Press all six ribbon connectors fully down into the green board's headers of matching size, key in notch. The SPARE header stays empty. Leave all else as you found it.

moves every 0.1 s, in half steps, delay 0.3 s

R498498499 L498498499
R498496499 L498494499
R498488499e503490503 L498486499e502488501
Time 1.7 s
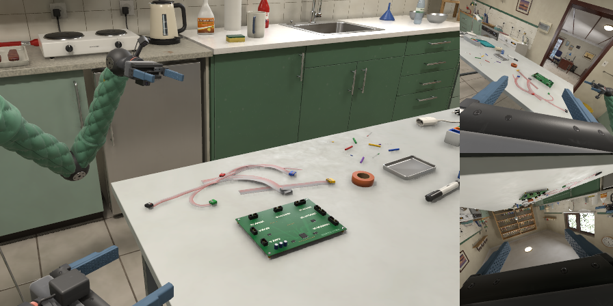C525 R471601357564508576423501564110e346681289 L456582536579507439441482421110e350684592

R498476499e503480503 L498476499e503478499
R496464499e501468503 L496464499e501468498
R498456499e504460501 L496456499e502460501
R498448499e506454500 L498448499e505452504
R498444499e509452499 L498444499e508448507
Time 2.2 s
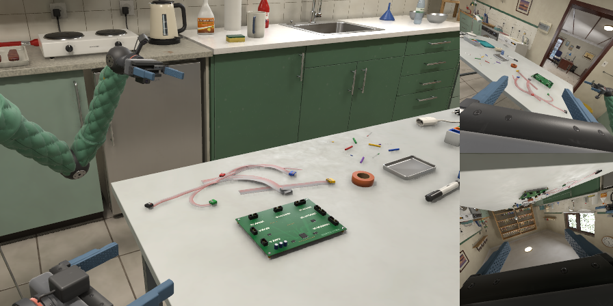C525 R471599357564508576423501564110e346679289 L456580536579507439441482421110e350682592

R498448499e506454500 L498446499e507450504
R498454499e504456501 L498452499e502456501
R498456499e503460503 L498458499e501460498
R498452499e504458501 L498454499e502456501
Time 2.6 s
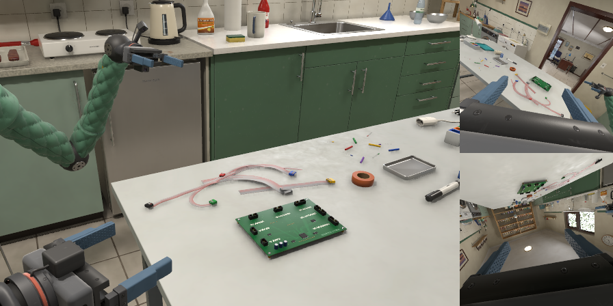C525 R471588357564508576423501564110e347667288 L456568536579507439441482421110e351670593

R496454499e504458501 L496452499e504456501
R496456499e503460503 L496454499e503458499
R499454497e503458503 L498454499e503456499
R498454499e504456501 L498454499e502456501
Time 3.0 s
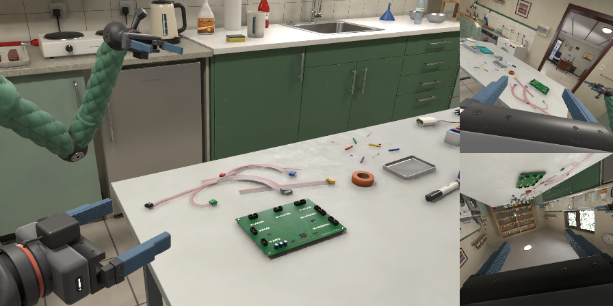C525 R471580357564508576423501564110e347660288 L456561536579507439441482421110e351663593

R498454499e504456501 L498454499e502456501
R498456499e503460503 L496456499e500458500
R498454499e505458504 L498454499e503456499
R496454499e503458503 L498454499e503456499
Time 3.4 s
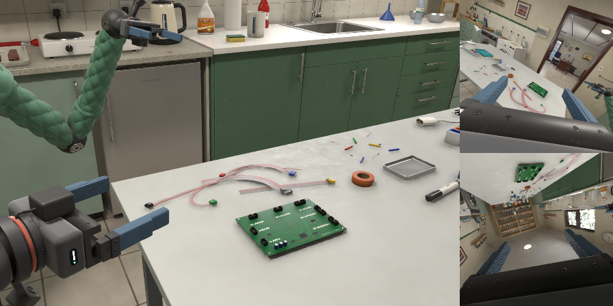C525 R471571357564508576423501564110e347651288 L456551536579507439441482421110e351654593

R496454499e503458503 L498454499e503456499
R498456499e503458503 L496454499e502458501
R498454499e506458502 L496454499e502456501
R498454499e504456501 L498454499e502456501
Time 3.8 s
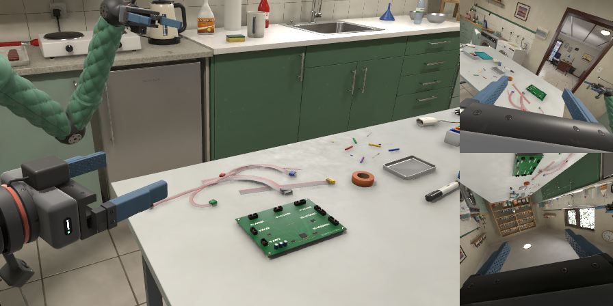C525 R471562357564508576423501564110e347642288 L456542536579507439441482421110e351645593

R496458499e503460503 L498458499e501458498
R498460499e501460504 L498460499e499460496
R498470499e498468506 L496470499e496468492
R498482499e500480506 L496480499e497480495
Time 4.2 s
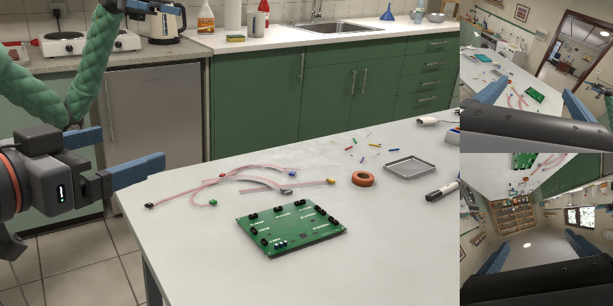C525 R471552357564508576423501564110e347631288 L456532536579507439441482421110e351634593

hold
hold
L500524481506514502491
L499552462510526501482
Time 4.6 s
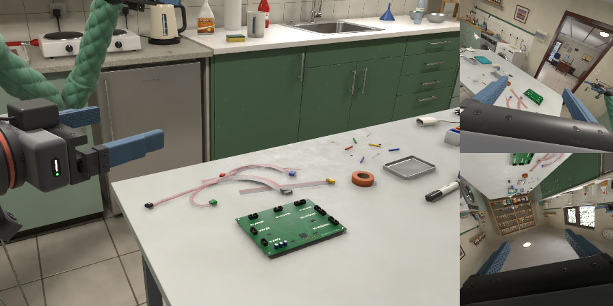C525 R471547357564508576423501564110e346626289 L456528536579507439441482421110e349630592

R496496499 L500568452512532502500
L499570448514536502476
L499570449515536500500
L499570449515536500491
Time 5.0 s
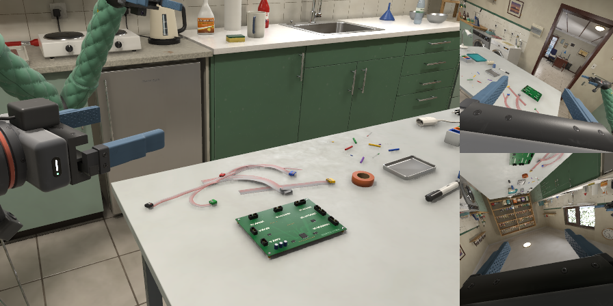C525 R471547357564508576423501564110e346626289 L456535531571511430432485428095e347631590

L501570450515536500500e516506490
L499570448515536498490
L499568448513534498500
L499568448513534498491
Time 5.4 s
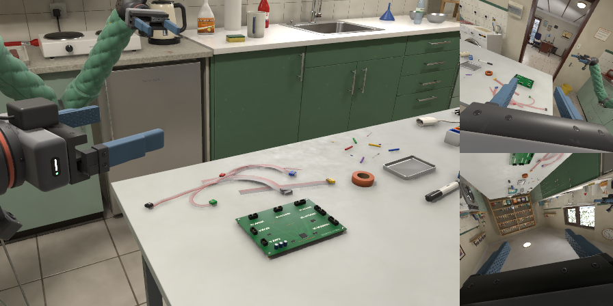C525 R471547357564508576423501564110e346626289 L457550520551519416416491447073e347633589

L501566448514536496500
L501566450514536494495
L499568448513536493500
L499566448513534493500e541504481
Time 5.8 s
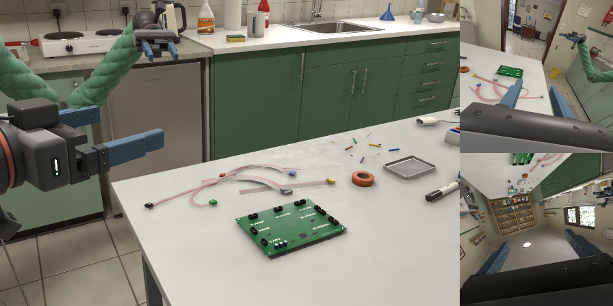C525 R471547357564508576423501564110e346626289 L457564510532526409406496466054e350633587

L501562448513534493500e547504477
L499562448511536491500
L500564446511536491500
L501562448511534491500
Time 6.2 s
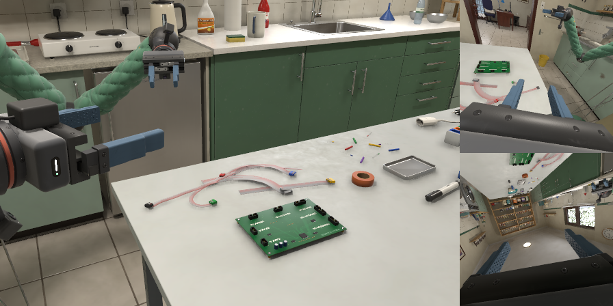C525 R471547357564508576423501564110e346626289 L458580498507534406400503494049e359634584

L500562446509534490500
L500558446507534490500
L501558442507536490500e556510454
L503554442508534488500
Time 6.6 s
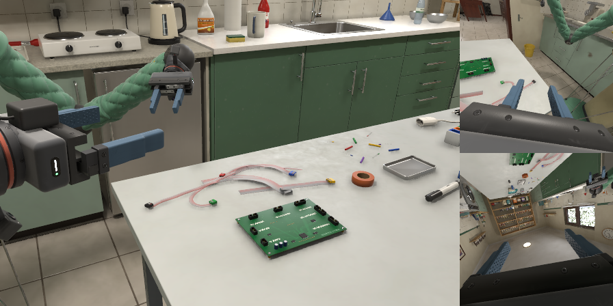C525 R471547357564508576423501564110e346626289 L459594487485541410402509520049e368634579

L502554440508534488500
L501550437506536487500e562488469
L501544435506534487500e567476481
L502536440504530489500e569468488
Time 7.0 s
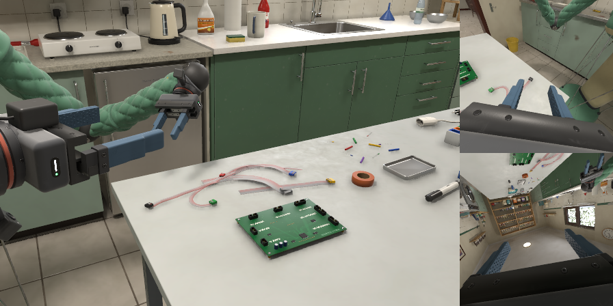C525 R471547356564508576423501564110e346626289 L459606475467547418412515545049e378635570

L501524448503524490500e561466492
L500510465502516492500e545476489
L499500483501508496500
hold
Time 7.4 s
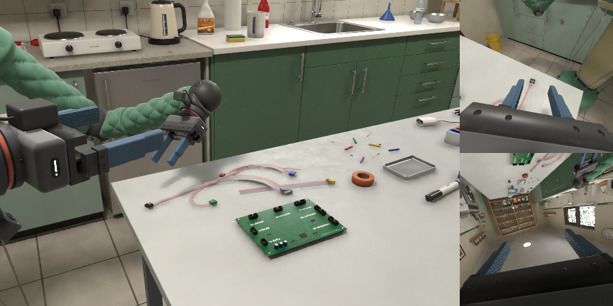C525 R471547356564508576423501564110e346626288 L460616461452553430426519565049e391629568

L499496502
hold
hold
hold
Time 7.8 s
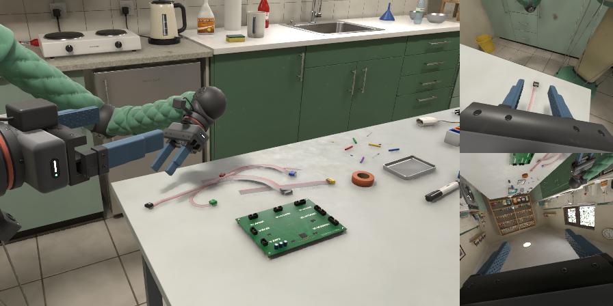C525 R471547356564508576423501564110e346626288 L460617457450555433431520569049e394628567

L497496503
hold
L497496503
R497496501
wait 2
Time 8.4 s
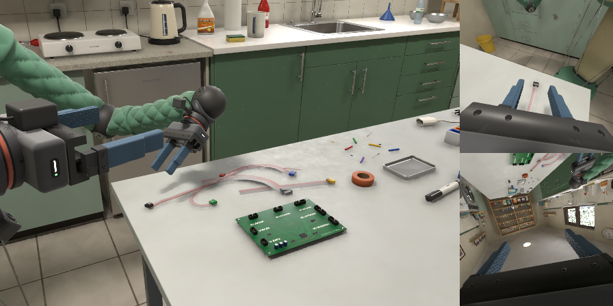C525 R471547356564508576423501564110e346626288 L460616458450555433430521569049e393628567

L489522488500502500476
L479546475
L473558466
L475552467
L479544475
L484530483
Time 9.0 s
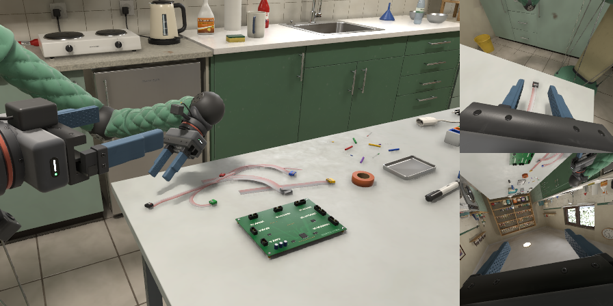C525 R471547356564508576423501564110e346626288 L458623454449555434431520569039e391631565

L489522488
L492512493
hold
L497498501
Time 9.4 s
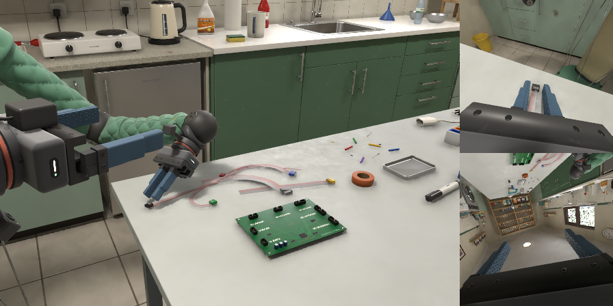C525 R471547356564508576423501564110e346626288 L454632449449555434431520569025e388634563

L497498501498500499475
hold
hold
hold
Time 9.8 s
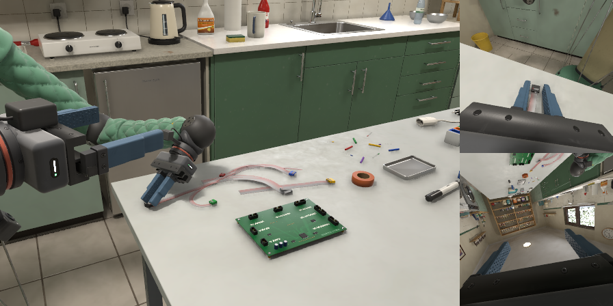C525 R471547356564508576423501564110e346626288 L453633448449555433431520569025e388635563

L499496502
L499488502
L499480502
L497470501
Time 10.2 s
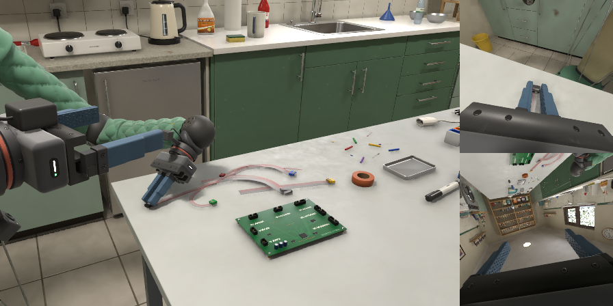C525 R471547356564508576423501564110e346626288 L453633448449554433431521569016e387635563

L497464501
L497476501
L499490502
hold
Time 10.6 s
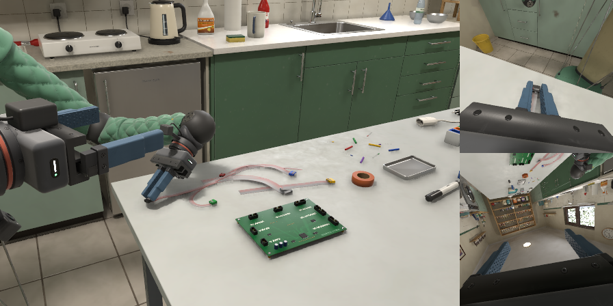C525 R471547356564508576423501564110e346626288 L453628448449555433431521569016e389634564

hold
hold
L509482490511490493500e518494489
L524468478521480486500
L532462472527476481500
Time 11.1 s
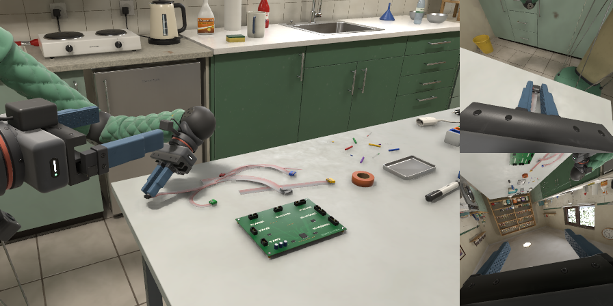C525 R471547356564508576423501564110e346626288 L453627448449554433431521569016e390633564

L535464473526474483500
L537466476526474485500
L539468476527474487500
L542472479527474487500
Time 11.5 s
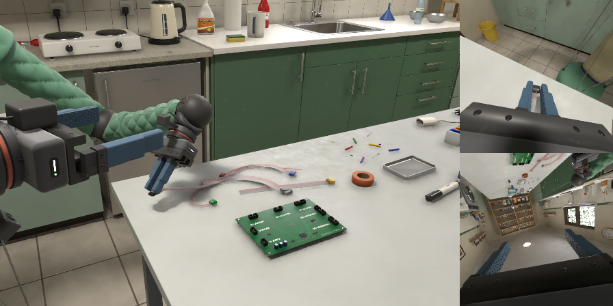C525 R471547356564508576423501564110e346626288 L458621443464568437424518563016e398629562

L545474483527474487500e554472467
L546478487528474490500e554472462
L547482489528474492500
L551486491530474492500e561454471
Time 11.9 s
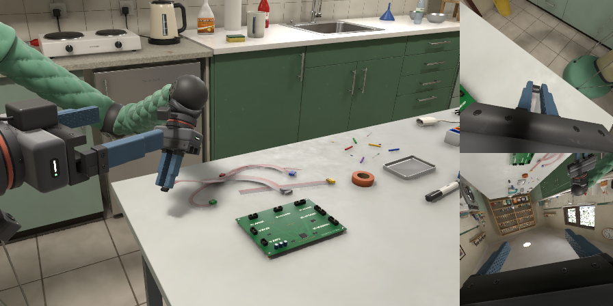C525 R471547356564508576423501564110e346626288 L467616438482583447415514550016e409622557

L552490493530474492500e567434485
L555492498531474495500e569424488
L554494502528472496500e567418487
L553496504528472498500e562422482
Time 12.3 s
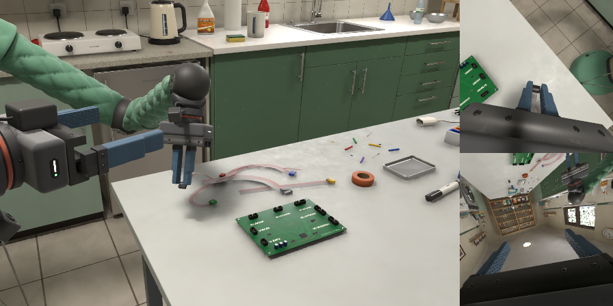C525 R471547356564508576423501564110e346626288 L476613436494592460408510538016e417616553

L552496508530474499500e560418481
L551500512530474499500e560408481
L550500513529474501500e558402480
L549502517529474503500e554404475
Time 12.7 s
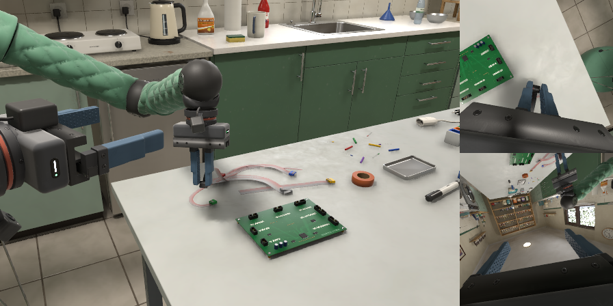C525 R471547356564508576423501564110e346626288 L490613435503599484402506519016e434596550

L549502519529474503500e549406469
L547504523529472503500e545408464
L547506525528472504500e541414456
L546508527527474506500e536420452
